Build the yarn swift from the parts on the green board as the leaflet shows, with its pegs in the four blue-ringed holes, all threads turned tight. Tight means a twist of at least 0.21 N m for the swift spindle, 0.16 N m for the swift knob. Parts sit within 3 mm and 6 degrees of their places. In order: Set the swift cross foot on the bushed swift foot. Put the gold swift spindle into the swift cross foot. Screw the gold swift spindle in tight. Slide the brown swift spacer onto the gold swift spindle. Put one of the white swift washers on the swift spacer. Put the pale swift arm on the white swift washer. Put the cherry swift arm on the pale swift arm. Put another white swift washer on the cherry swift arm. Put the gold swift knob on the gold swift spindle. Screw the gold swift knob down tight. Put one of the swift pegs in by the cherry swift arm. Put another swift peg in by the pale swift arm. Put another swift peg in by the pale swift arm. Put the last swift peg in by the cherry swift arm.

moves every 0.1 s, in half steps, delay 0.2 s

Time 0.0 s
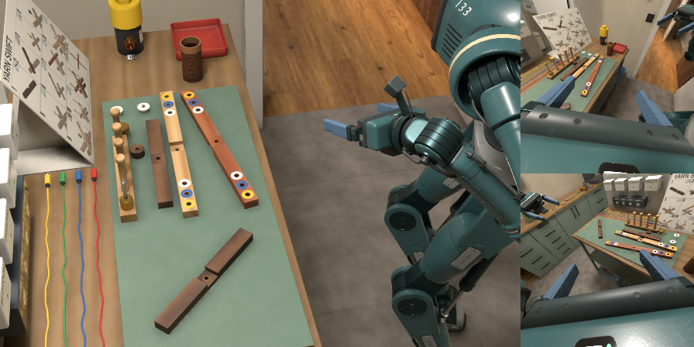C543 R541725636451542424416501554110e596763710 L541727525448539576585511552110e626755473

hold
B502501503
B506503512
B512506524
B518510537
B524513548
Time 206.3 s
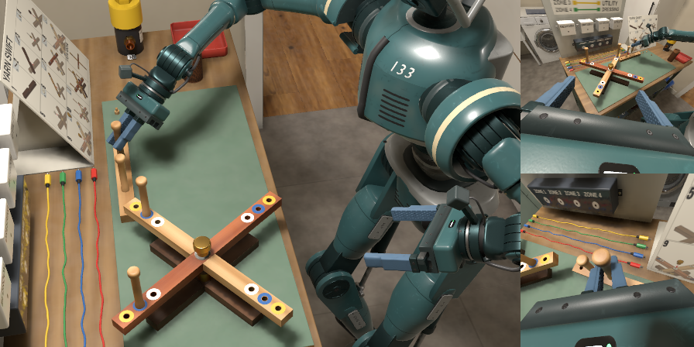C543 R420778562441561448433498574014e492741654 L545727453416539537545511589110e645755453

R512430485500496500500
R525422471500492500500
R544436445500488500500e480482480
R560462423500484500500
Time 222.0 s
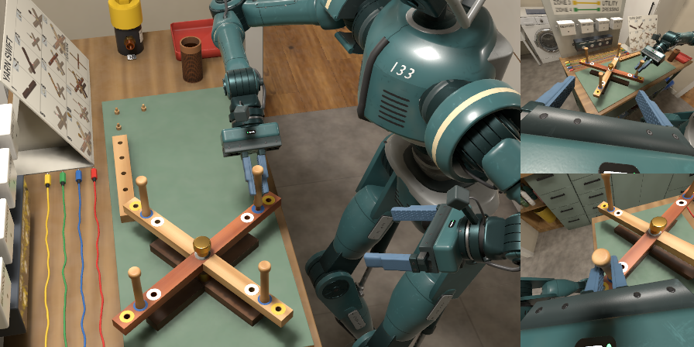C543 R498771518517562423402500479014e482742634 L545727453416539537545511589110e645755453

R502514498
R500514500
R502512500
R500508500
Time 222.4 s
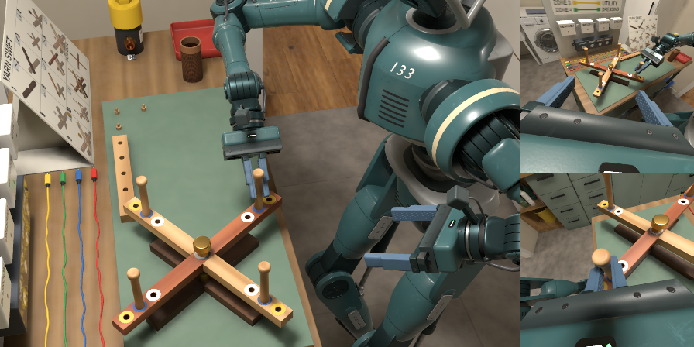C543 R499774518517561423402500479014e482744635 L545727453416539537545511589110e645755453

hold
R500500500498500500518
hold
hold
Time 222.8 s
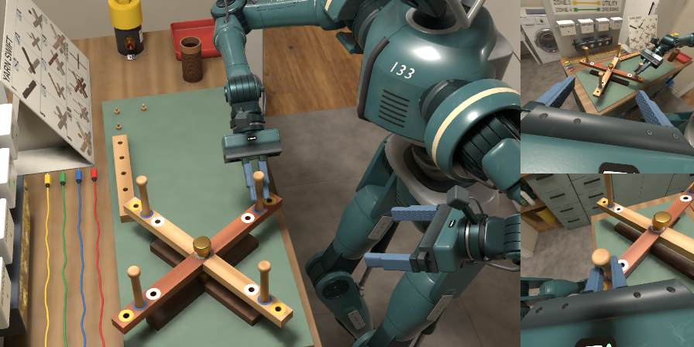C543 R499775518517561423402500479014e482745635 L546727453416539537545511589110e645755453

hold
hold
hold
R498490514
R493478531500500500540
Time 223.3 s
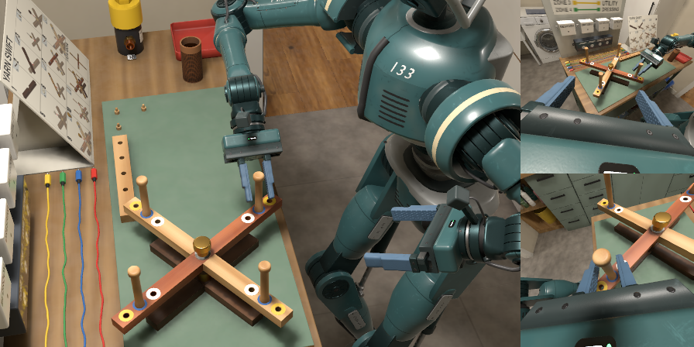C543 R499775518517561422402500479032e483745635 L546727453416539537545511589110e645755453

R489462546500500500540
R490448551500500500540
R488430554500500500540
R490418551502498500540
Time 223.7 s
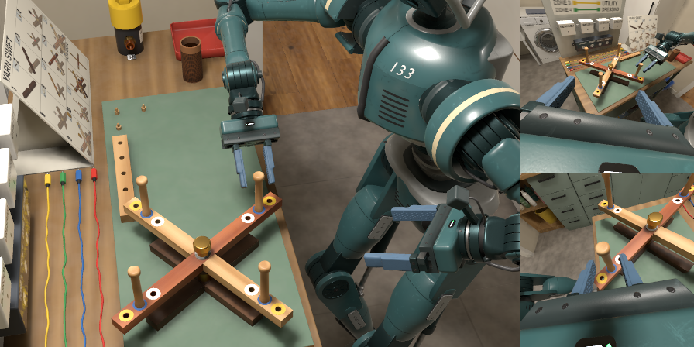C543 R497769525516561422402500479048e484741641 L545727453416539537545511589110e645755453

R491412547502498500539e514450539
R491416541e514454533
R493434531
R496458521
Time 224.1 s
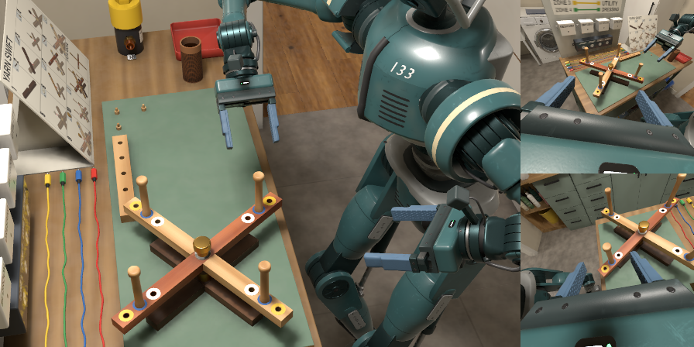C543 R495752535517561423402500479084e488732651 L545727453416539537545511589110e645755453

R497474512
R499486506
R498494502
hold
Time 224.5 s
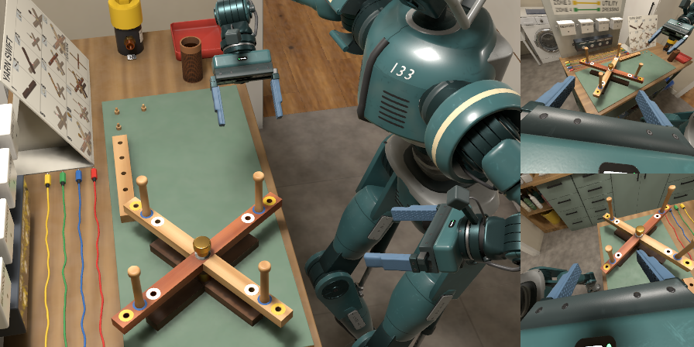C543 R494743540517561423402500479100e490727654 L546727453416539537545511589110e645755453

R500500500
hold
hold
hold
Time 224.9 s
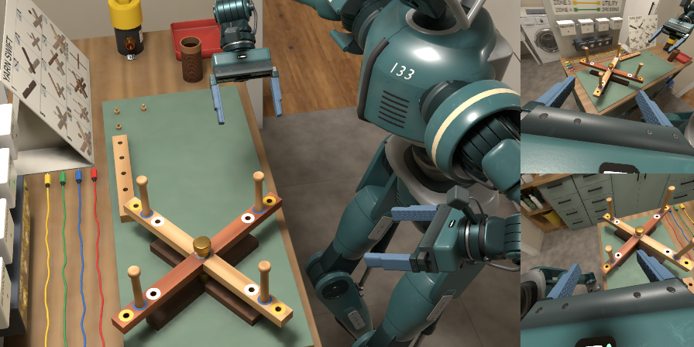C543 R494743540517561423402500479100e490727655 L545727453416539537545511589110e645755453

hold
hold
hold
hold
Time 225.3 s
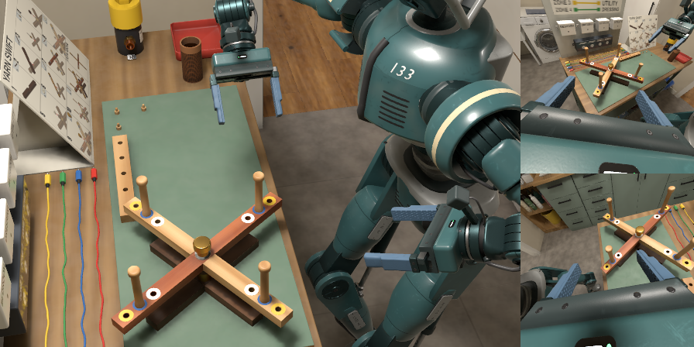C543 R494743540517561423402500479100e490727655 L545727453416539537545511589110e645755453

hold
hold
hold
hold
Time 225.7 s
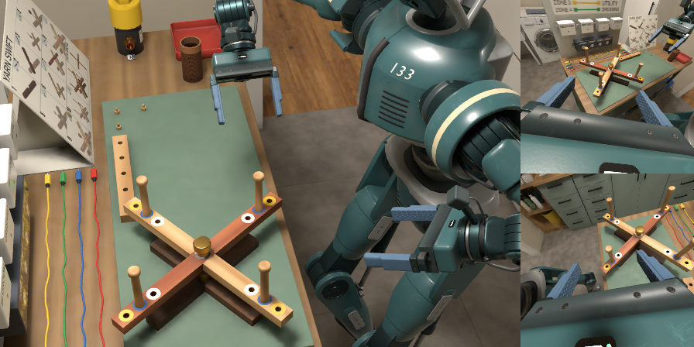C543 R494743540517561423402500479100e490727655 L546727453416539537545511589110e645755453

done
